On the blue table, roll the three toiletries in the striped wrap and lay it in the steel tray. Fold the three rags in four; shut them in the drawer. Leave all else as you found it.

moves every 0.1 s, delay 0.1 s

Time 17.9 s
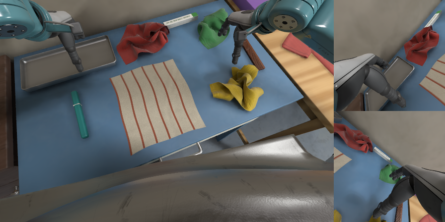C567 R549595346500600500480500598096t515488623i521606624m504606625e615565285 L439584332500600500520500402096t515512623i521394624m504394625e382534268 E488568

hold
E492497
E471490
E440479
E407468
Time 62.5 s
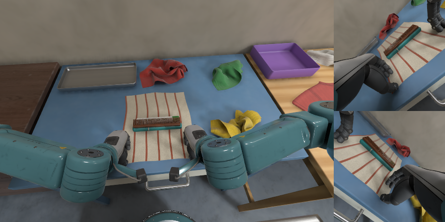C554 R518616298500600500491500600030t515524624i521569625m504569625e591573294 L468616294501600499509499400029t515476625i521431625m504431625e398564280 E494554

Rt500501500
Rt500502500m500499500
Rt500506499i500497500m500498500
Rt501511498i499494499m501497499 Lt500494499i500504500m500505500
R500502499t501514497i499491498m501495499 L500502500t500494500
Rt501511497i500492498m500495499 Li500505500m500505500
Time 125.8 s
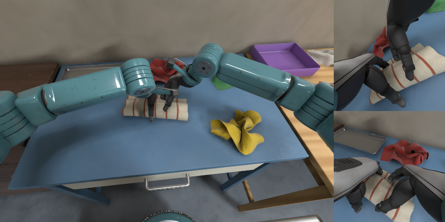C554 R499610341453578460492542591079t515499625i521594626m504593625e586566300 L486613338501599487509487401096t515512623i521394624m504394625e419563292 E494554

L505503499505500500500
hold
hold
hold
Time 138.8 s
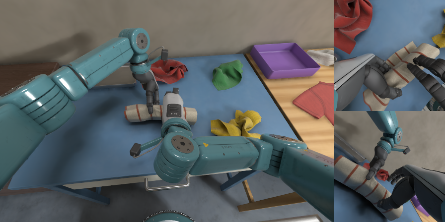C554 R503599322504587549507451587062t515508625i521585625m504585625e568594284 L489608329508555417485418445047t517492624i521430625m504431626e440558296 E494554

R499511505e501507491
R499512506e501506491
R498512506e501506491
R499511506e501506491
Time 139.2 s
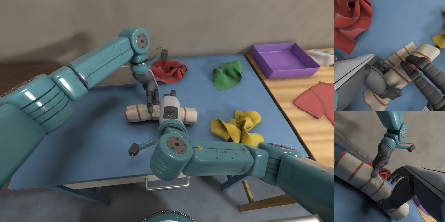C554 R502604324504587549507450587062t515508625i521585625m504585625e568597280 L488608329508555417485418445047t517492624i521430625m504431626e440558296 E494554

R499511505e500506491
R499510505e500505493
R499508504
R499505503
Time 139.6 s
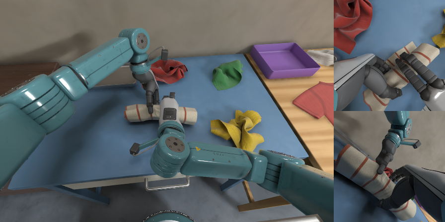C554 R501608326504587549507450587062t515508625i521585625m504585625e568599276 L489608329508555417485418445047t517492624i521430625m504431626e440558296 E494554

hold
R500501500
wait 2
Rt500504500i500496500m500496500
Rt500505500i500495500m500495500
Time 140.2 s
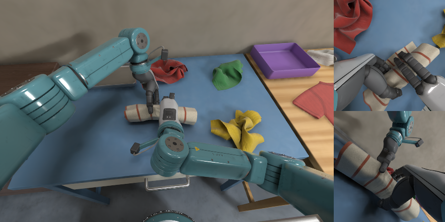C554 R501610327504587550507450586061t515508625i521585625m504585625e568600276 L488608329508555417485418445047t517492624i521430625m504431626e440558296 E494554

Ri500495500m500495500
Rt500504500i500495500m500495500
Rt500504500i500495500m500495500
Rt500504500i500495500m500495500
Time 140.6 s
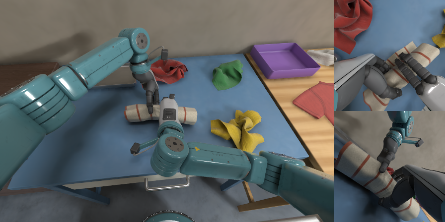C554 R501610327504587550507450586049t515514625i521578625m504578625e568600276 L488608329508555417485418445047t517492624i521430625m504431626e440558296 E494554

Rt500504500i500495500m500495500
Rt500504500i500495500m500495500
Rt500504500i500495500m500495500
Rt500505500i500495500m500495500
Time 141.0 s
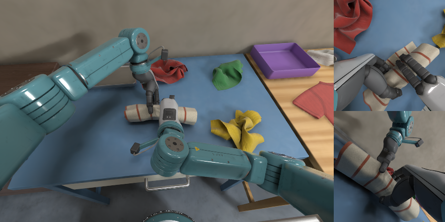C554 R501610327504587550507450586038t515518625i521572625m504572625e568600276 L488608329508555417485418445047t517492624i521430625m504431626e440558296 E494554

Rt500505500i500495500m500495500
Rt500505500i500495500m500495500 Lm500508498
Rt500505500i500494500m500495500
Rt500505500i500494500m500495500 Lt499486500
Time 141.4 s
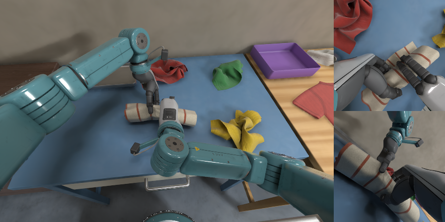C554 R501610327504587550507450586027t515524625i521566626m504566625e568600276 L488608329507555417486418445046t517492624i521430625m504432626e440558296 E494554

Rt500505500i500494500m500495500 Li500507499
Rt500506500i500493500m500495500 Lm501508497
Rt500504500i500492499m500495500 Lt499486499
Rt500502499i500496499m500495500
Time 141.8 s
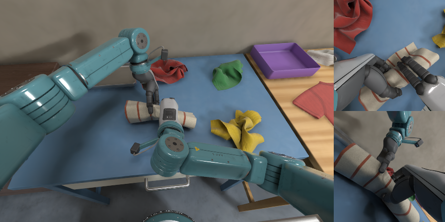C554 R501610327504587550507450586020t515526625i521563627m504560626e568600276 L488608329508555417486418445046t517492624i521429625m504432627e440558296 E494554

Rm500494500
Rm500494499
Rm500493499
Rt499504499i500496499m500497498
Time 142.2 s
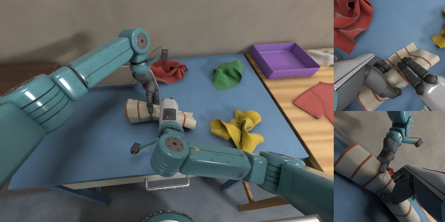C554 R501610327504587550507450586019t516525625i521561626m504557627e568600276 L488608329508554416486418445045t517491624i521429625m504432626e440558296 E494554

Rt500509498i500494498m500496497
Rt500513497i500492497m500495497
Rt500514497i499491497
hold
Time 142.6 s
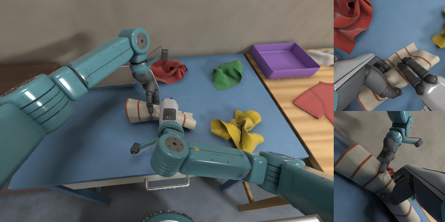C554 R501610327504587550507450586018t516525625i521560626m503556626e568600276 L488608329508554416486418445045t516491624i522429625m504433626e440558296 E494554

hold
hold
hold
hold
L500500500
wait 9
L500499500t499487499i499507499m500507498
L500498499t499492500i499499500m500498499
L500498499t499499500i500489500m500488499
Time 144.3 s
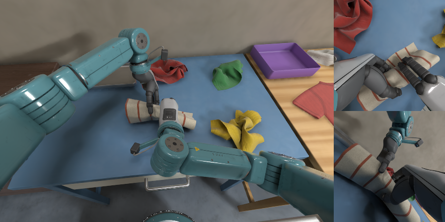C554 R501610327504587550507450586018t516525625i520560626m503557626e568600276 L488608329508554416486418445045t516491624i521429625m504432626e440558296 E494554

L500498499t499503500i500485500m500483499
L500498499t499505500i500486500m500483499
Li500493500m500490499
L499498499t500501500m500497500
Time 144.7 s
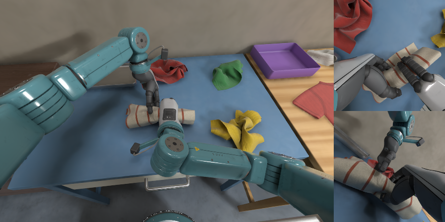C554 R501610327504587550507450586017t516525625i520558625m503557626e568600276 L489607329508555417485418445062t515492624i521414626m504415626e439558296 E494554

Rt500514497
L500498499
Ri500493498 L500498500
L499496503501499501500
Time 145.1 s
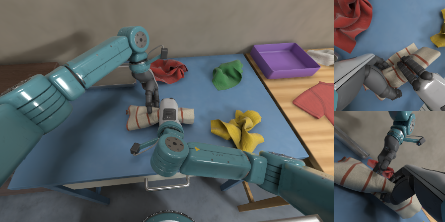C554 R501610327504587550507450586017t516525625i520558625m503557626e568600276 L488606328508555417485418445066t515494624i521412626m504412626e438558296 E494554

Rm501494498 L499495507502499501500
Ri500493498 L498494511503499501500
L498493513503499502500
Rt501515497m501493497 L498492513503500502500
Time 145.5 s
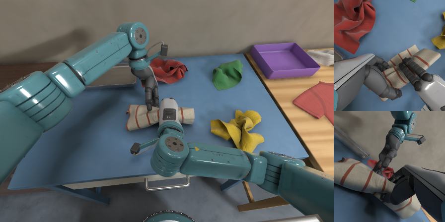C554 R501610327504587550507450586017t515525625i521558625m504557627e568600276 L488604331508557418487419443066t515494624i521412626m504412626e439556297 E494554

L498493513503500502500e509485502
L498493513504499502500e506483503
Ri500493498 L498493513504499501500e506484503
L497493513504499501500e507487502
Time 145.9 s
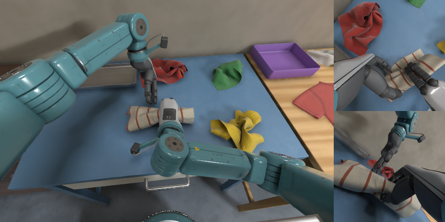C554 R501610327504587550507450586017t515525625i521558625m504557627e568600276 L487601337507561421490422439066t515494624i521412626m504412626e443550298 E494554

L494493512505499502500e501491502
L488493506509500501500e473496502
Ri499493497 L481494500512501501500
L475493496515501501500
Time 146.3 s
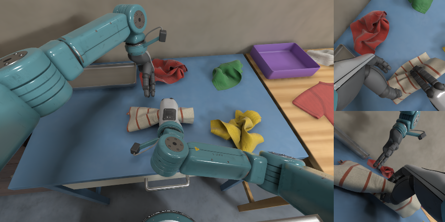C554 R501610327504587550507450586017t515525625i522557626m505557627e568600276 L484599342506568427492427432066t515494624i521412626m504412626e440546299 E494554

L474493494516501501500
L474493493516501500500e451505487
L474493494516501500500
L474493494516501500500
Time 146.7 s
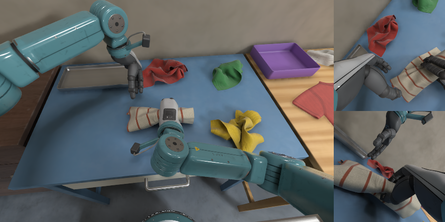C554 R501610327504587550507450586017t515525625i521557625m505557626e568600276 L473596340504583444492444417066t515494624i521412626m504412626e417547295 E494554

L475494494515501501500
L483496496510501501500
hold
L500500500500500500500
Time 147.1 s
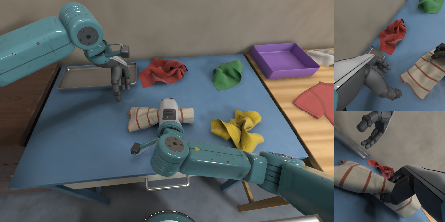C554 R501610327504587550507450586017t515525625i521557625m505557626e568600276 L463594339503593463491463408066t515494624i521412626m504412626e403548289 E494554

hold
hold
L498500499502503499500t500498500m500502500
L496500499505506499500t500492500i500506500m500507500
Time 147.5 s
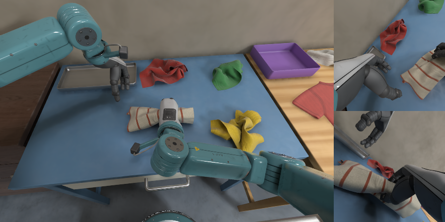C554 R501610327504587550507450586017t515525625i521557625m505557626e568600276 L463594339503593463491463407066t515494624i521412626m504412626e402548289 E494554

L494501499507509498500t500488500i500510500m500512500
L493501500509512497500t500490500i500510500m500511500
L492501500510514497500t500497500i500504500m500506500
L491501499510514497500t500498500i500505500
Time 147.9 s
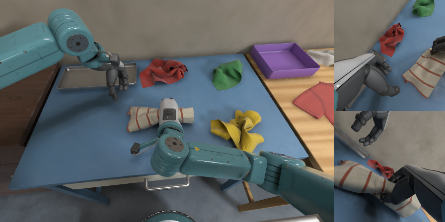C554 R501610327504587550507450586017t515525625i521557625m505557626e568600276 L461595339502596472478473406046t515483624i521421626m504423626e397549285 E494554

L491502499510514497500t500496499i500505499m500503499
L491502499510513496500t500499500i500503500m500501500
L491502499510513496500t500496499i500504499m500502499
L490501499510513497500t500501500i500499500m500499500
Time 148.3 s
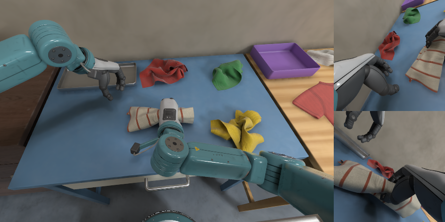C554 R501610327504587550507450586017t515525625i521557625m505557626e568600276 L457596339502599486458488410039t515480624i521426625m504427625e389552278 E494554

L491502499510514497500i500499500
L491502500510514497500
L491502499510513497500
L491502499509513496500
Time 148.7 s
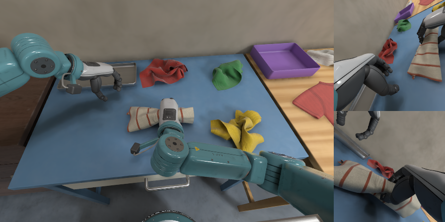C554 R501610327504587550507450586017t515525625i521557625m505557626e568600276 L453596340505600500441503420040t515481624i521426625m504426625e383553271 E494554

L492503499508514494500e490501486
L493505500507513492500e492502487
L494506500506512490500
L495506500505512490500
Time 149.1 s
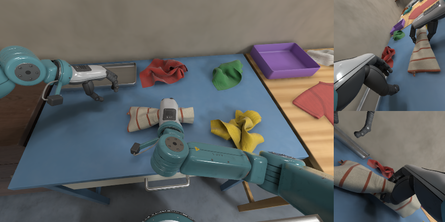C554 R501610327504587550507450586017t515525625i521557625m505557626e568600276 L450598340515598511427518434040t515481624i521426625m504426625e379554265 E494554

L495506501505513490500
L496506501505513489500
L496506500505513489500
L496506500505513489500
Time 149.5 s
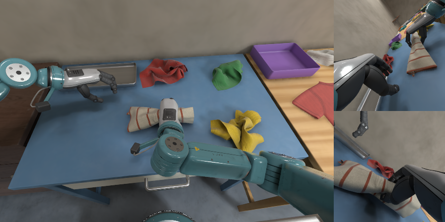C554 R501610327504587550507450586017t515525625i521557625m505557626e568600276 L449600340532594513421535450040t515481624i521426625m504426625e379560261 E494554

L496506501505513489500
L496506501506512490500
L496506501506512490500
L496507501505513490500
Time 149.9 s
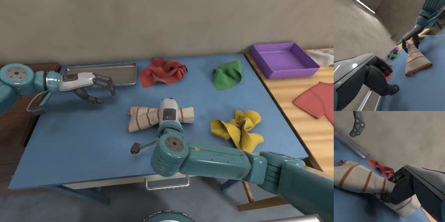C554 R501610327504587550507450586017t515525625i521557625m505557626e568600276 L448602341549586513420551468040t515481624i521426625m504426625e383568262 E494554

L497507501505513489500
L497506501505512490500
L497505501504510492500
L498503501503507494500
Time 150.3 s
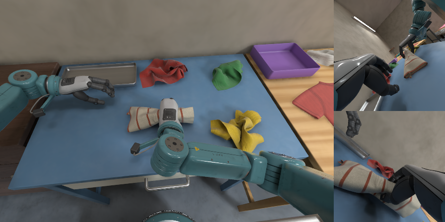C554 R501610327504587550507450586017t515525625i521557625m505557626e568600276 L447604341564576508425565487040t515481624i521426625m504426625e391574268 E494554

L499502501
hold
L500500500500501500500
hold
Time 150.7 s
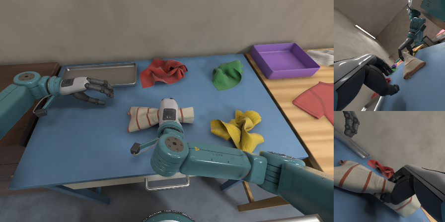C554 R501610327504587550507450586017t515525625i521557625m505557626e568600276 L446605341569572506428569493040t515481624i521426625m504426625e395575271 E494554

hold
hold
hold
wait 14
R500500499500499500500
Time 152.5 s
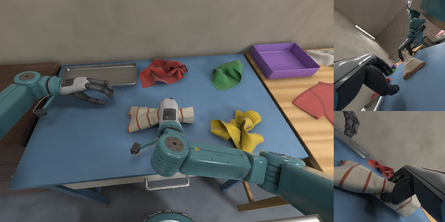C554 R501610327504587550507450586017t515525625i521557625m505557626e568600276 L446605341569572506428569494040t515481624i521426625m504426625e395575272 E494554

R500501497499498500500
R501503495498496500500
R501503493498495500500
R501503493498495500500
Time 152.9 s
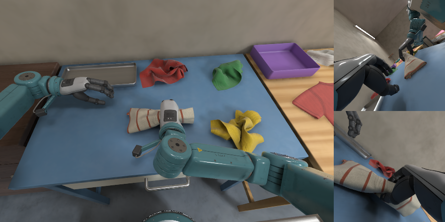C554 R501611326502588548503452587017t515525625i521557625m505557626e570600275 L446605341569572506428569494040t515481624i521426625m504426625e396575272 E494554

R501503492497496500500
R501502492497496500500
R501501493498496500500
R501501494499497500500m500493497
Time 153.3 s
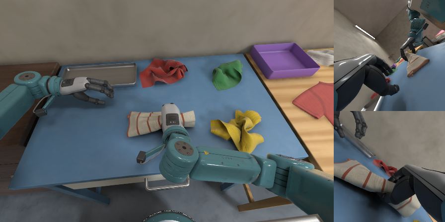C554 R502612322499589545498455589017t516525625i521557625m505557626e573600274 L446605341569572506428569494040t515481624i521426625m504426625e395575272 E494554

R501501496499498500500
R501501498
hold
hold
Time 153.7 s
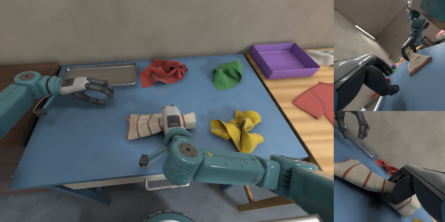C554 R502612321498590544495456590017t516524625i521557625m504556626e575600273 L446605341569572506428569494040t515481624i521426625m504426625e395575272 E494554

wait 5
R500499499499499500500i500494498m500494497 Lt500497500i500503500m500503500
R500498499t499506498i500504500m500505499 Lt500494500i500504500m500502500
R500498500t499492499i500519501m500515499 L500500500500500501500t500499500i500502500
R500498500499500500500t499483499i500526500m500525499 Lt500496500i500503500m500502500
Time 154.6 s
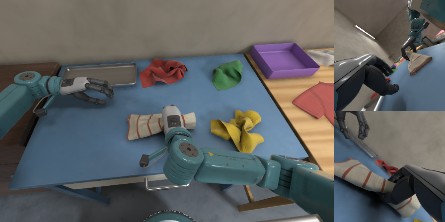C554 R502612321498590543495457590018t516525625i521558625m504558626e575600273 L446605341569572506428569494035t515478624i521428625m504428625e395575272 E494554

R499498499t500481500i500522500m500520500 Lt500501500i500499500m500501500
R499498499499500500500t500487500m500515500 Li500499500
R500498500499500500500t500496500
R501498500m500503500 L500500500500499501500
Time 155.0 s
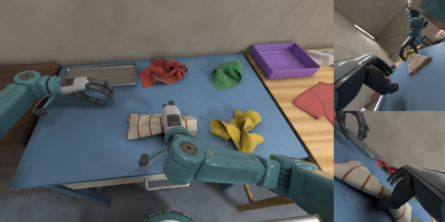C554 R502611321498591542495458590060t515508624i521584626m504582625e574600274 L446605341569573506428569494033t515477624i521429625m504429625e395574272 E494554

R500498500499500500500t500502500
R500498499
R500497500498500500500 L500499500500500501500
R501495500497499500500 L500498500500500503500
